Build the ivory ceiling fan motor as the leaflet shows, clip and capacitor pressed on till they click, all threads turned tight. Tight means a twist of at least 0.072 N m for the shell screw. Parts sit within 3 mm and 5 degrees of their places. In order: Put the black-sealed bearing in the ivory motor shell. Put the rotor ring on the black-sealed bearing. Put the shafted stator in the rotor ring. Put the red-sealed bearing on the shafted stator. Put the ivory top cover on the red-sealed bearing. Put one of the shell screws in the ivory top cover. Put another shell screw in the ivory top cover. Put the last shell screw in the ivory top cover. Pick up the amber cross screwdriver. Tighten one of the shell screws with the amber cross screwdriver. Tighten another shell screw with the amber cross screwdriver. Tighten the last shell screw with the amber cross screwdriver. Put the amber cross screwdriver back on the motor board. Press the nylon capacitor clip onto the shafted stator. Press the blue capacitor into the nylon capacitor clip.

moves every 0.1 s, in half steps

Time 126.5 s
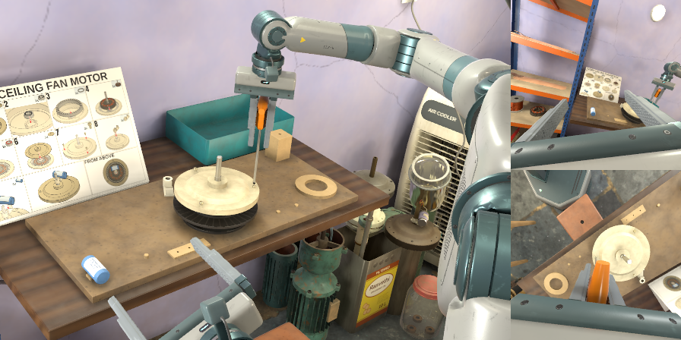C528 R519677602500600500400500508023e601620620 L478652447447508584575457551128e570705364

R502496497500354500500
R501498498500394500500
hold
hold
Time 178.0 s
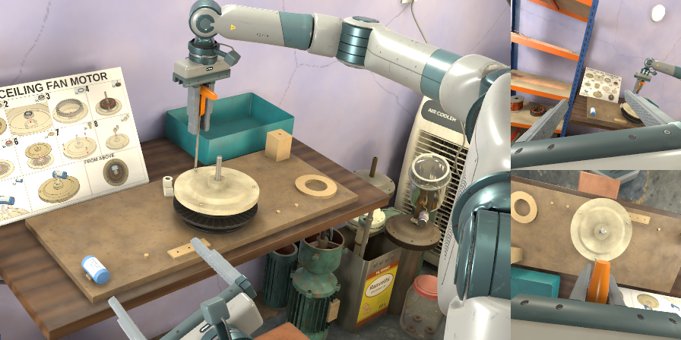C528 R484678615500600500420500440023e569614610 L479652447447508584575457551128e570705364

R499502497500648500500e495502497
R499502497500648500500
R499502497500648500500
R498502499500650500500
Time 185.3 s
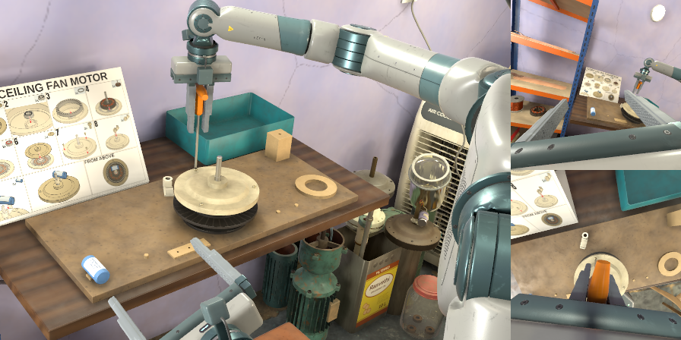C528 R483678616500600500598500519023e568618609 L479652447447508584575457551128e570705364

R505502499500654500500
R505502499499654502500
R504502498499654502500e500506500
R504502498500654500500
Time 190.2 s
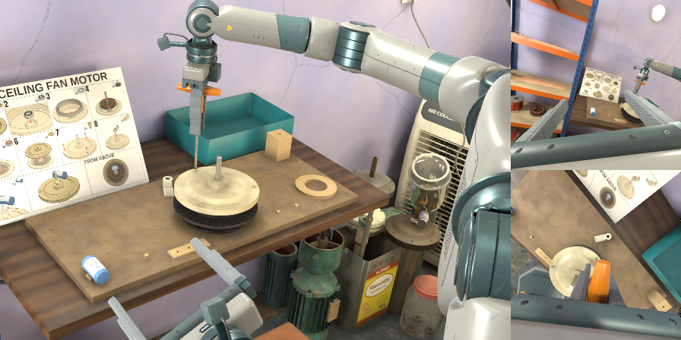C528 R483678616501600500530500595023e567616609 L479652447447508584575457551128e570705364

R503502502502654501500
R503502502502654501500
R505502503502654501500
R505502503502654501500
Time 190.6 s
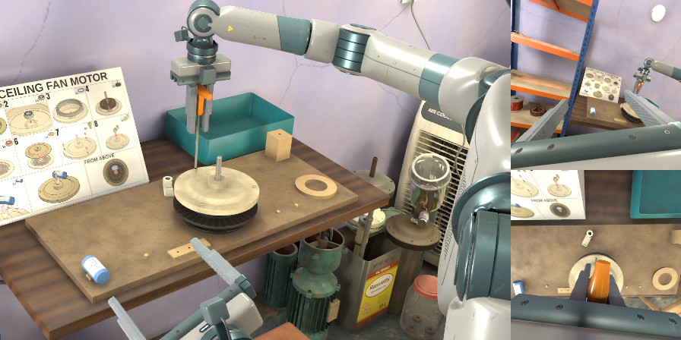C528 R483678616500600499592500540023e568618609 L479652447447508584575457551128e570705364

R506502501502654501500
R504502500502654501500
R505502499502654501500e502506501
R505502499500654500500
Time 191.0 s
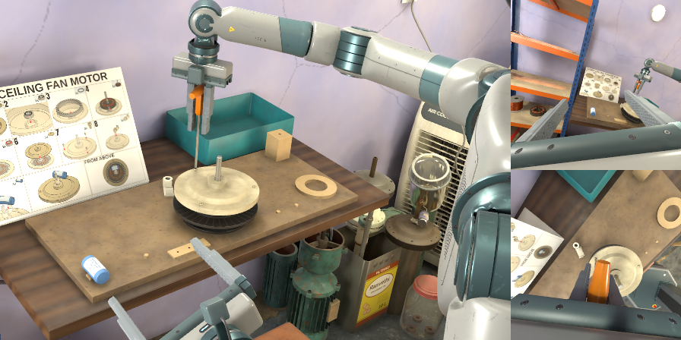C528 R484678616500600500590500457023e568619609 L479652447447508584575457551128e570705364

R505502499500656500500
R505500499500648500500
R504492498501608498500
R503484499501552498500
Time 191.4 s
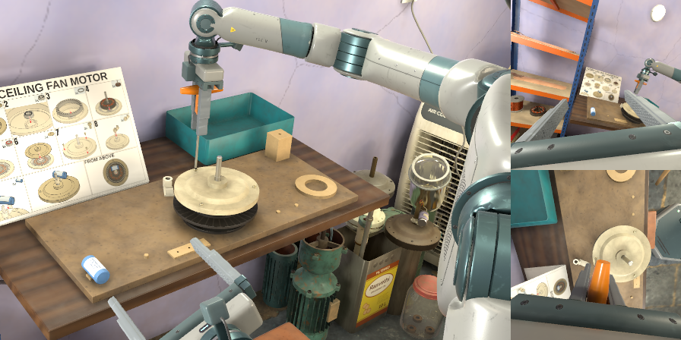C528 R484678616500600499538500408023e569620610 L478652447447508584575457551128e570705364

R503482499500476500500
R502484501502414501500
R502492501502372501500
R500496500500356500500
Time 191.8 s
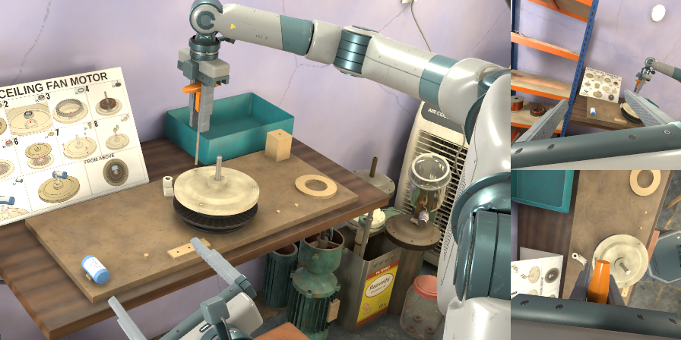C528 R484677616500600500574500433023e569619610 L479652447447508584575457551128e570705364

R497498501500350500500
R496496500500348500500
R497496498501348503500
R498496496501348503500
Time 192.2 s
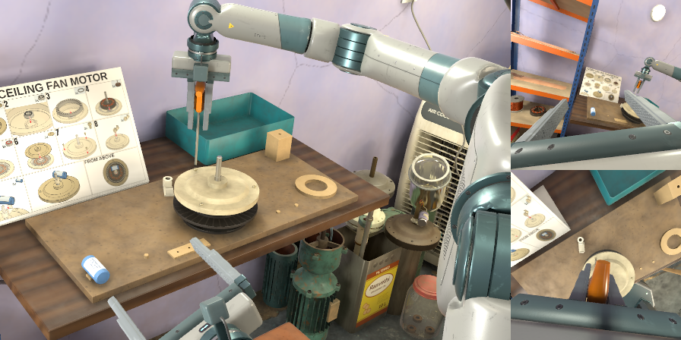C528 R483677617500600500599500511023e568617610 L478652447447508584575457551128e570705364

R500496496499348502500
R500496496500348500500
R500498496500348500500
R499498495500346500500
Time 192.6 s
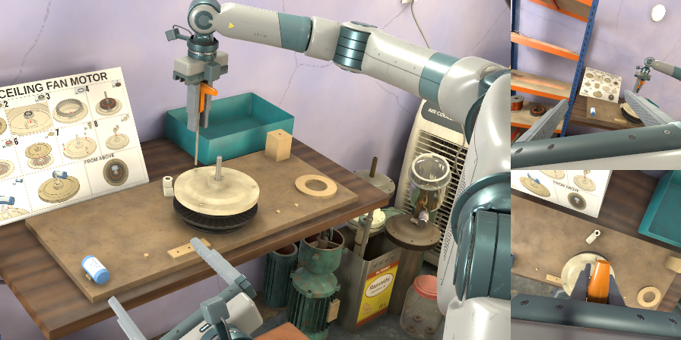C528 R483677616500600500557500582023e568616610 L478652447447508584575457551128e570705364

R499496495500346500500
R499496495500346500500
R501496494500348500500
R504496493500348500500
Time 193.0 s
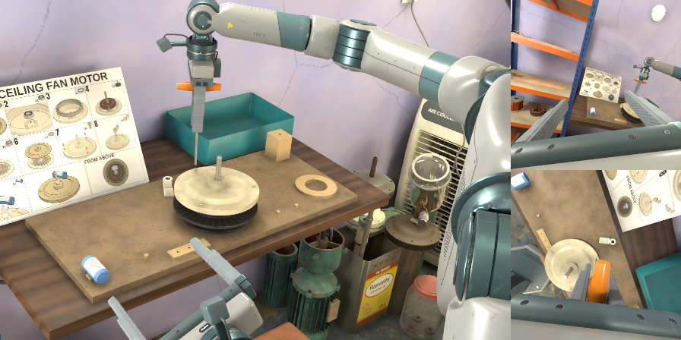C528 R483677616500600500475500597023e568615610 L478652447447508584575457551128e570705364

R504496493499348502500
R505496496499346502500
R507498497500346500500
R507498497500346500500
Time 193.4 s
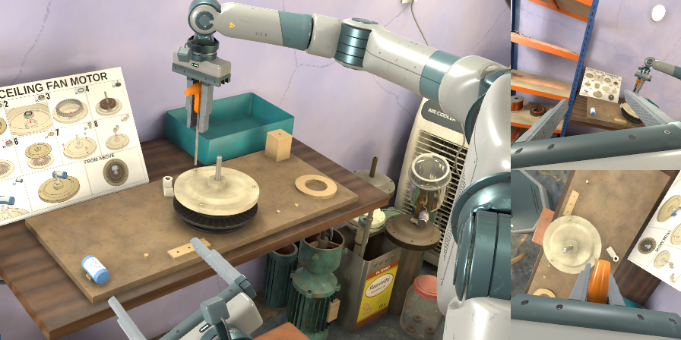C528 R483677615500600500410500545023e569615610 L479652447447508584575457551128e570705364

R507498497500348500500
R504496498500356500500
R504496498500394500500
hold
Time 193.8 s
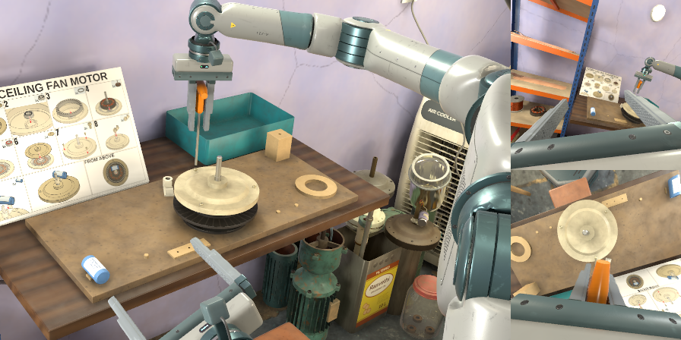C528 R484677615500600500404500474023e569614610 L478652447447508584575457551128e570705364

hold
hold
R501496498500498500500
hold
hold
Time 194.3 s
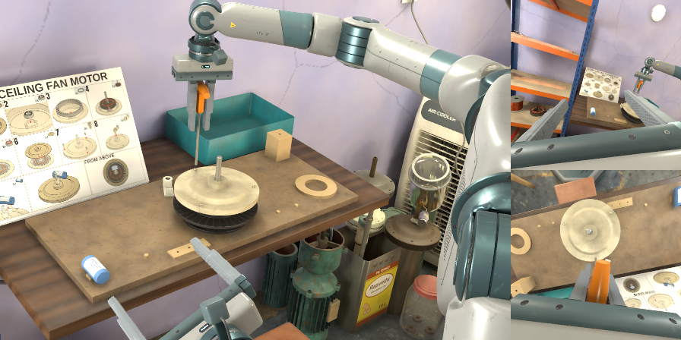C528 R484677615500600500405500468023e569614610 L478652447447508584575457551128e570705364

hold
R502508497
R502516497502506501500
R500516496500546500500
R499508497500592500500e495500497
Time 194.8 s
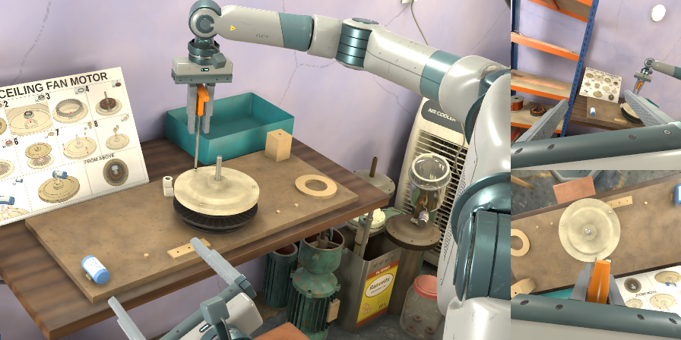C528 R484678615500600500404500474023e569615610 L478652447447508584575457551128e570705364

R498502496500630500500e493498496
R497502498500646500500
R498502499500652500500
R497502501500654500500
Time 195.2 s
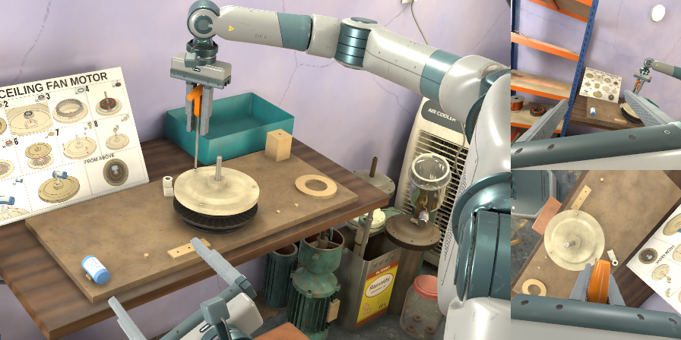C528 R483679615501600500411500546023e568614610 L479652447447508584575457551128e570705364

R499502502499654502500
R499502502499654502500
R502502501501654503500
R502502501502654501500
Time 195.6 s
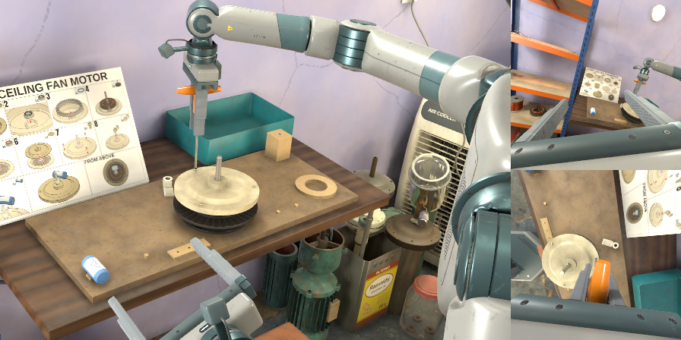C528 R483679616500600500477500597023e568615610 L479652447447508584575457551128e570705364

R502502501502654501500
R501502503500654500500
R503502502500654500500
R503502502499654502500
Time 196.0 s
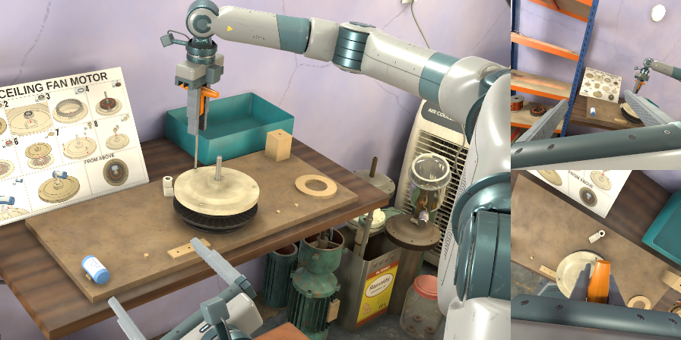C528 R483679616501600500549500587023e567617609 L479652447447508584575457551128e570705364

R504502500502654501500
R504502500502654501500
R504502500502654501500
R505502499502654501500
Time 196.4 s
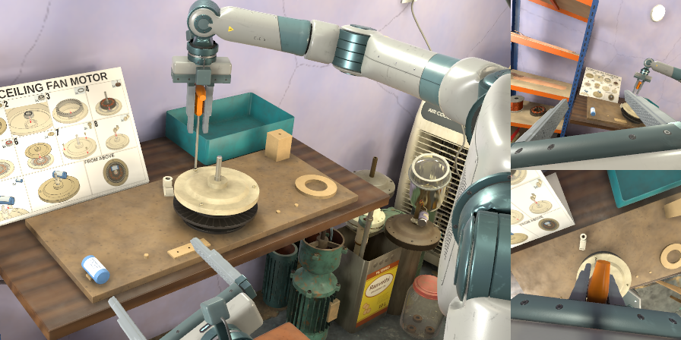C528 R483679616500600500600500509023e568618609 L479652447447508584575457551128e570705364

R505502499500654500500
R505502499500654500500
R504502498500654500500
R505502496500648500500
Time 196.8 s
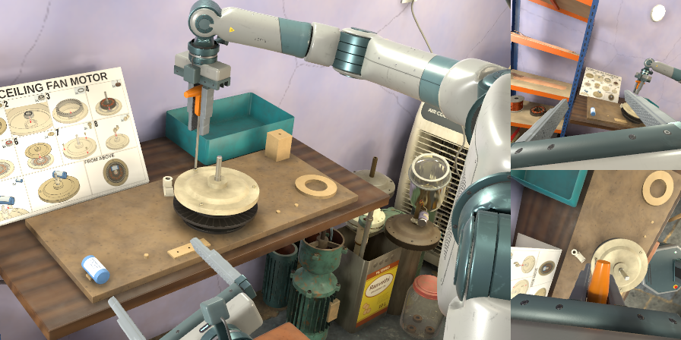C528 R484679616500600500572500431023e568620609 L478652447447508584575457551128e570705364

R504494498502608501500
R504484498500554500500
R503482499500476500500
R502484501500414500500
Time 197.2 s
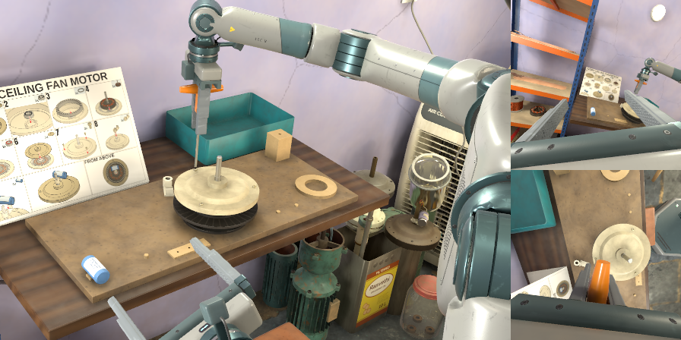C528 R484678616500600500539500408023e568620609 L478652448447508584575457551128e570705364

R500492500500372500500
R499496502500356500500
R498496499499350502500
R498498499499348502500
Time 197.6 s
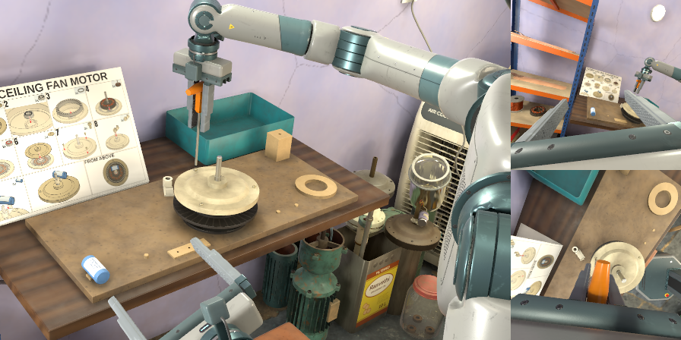C528 R484677616500600500591499459023e568619609 L478652447447508584575457551128e570705364

R498496499501348503500
R497496498502348501500
R498496496502348501500
R499496495500348500500
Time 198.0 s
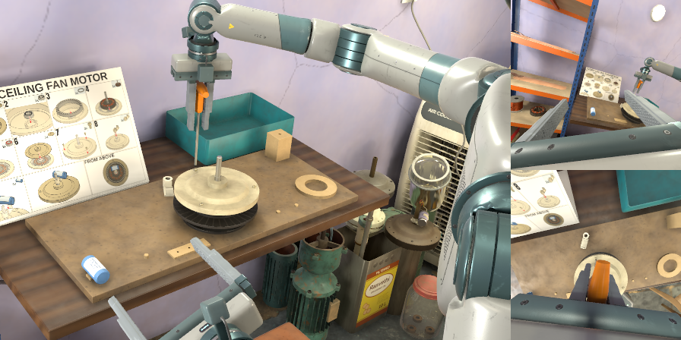C528 R483677616500600500591500542023e568617609 L479652447447508584575457551128e570705364

R499496495500348500500
R500498496500346500500
R501498494500346500500
R501498494500346500500
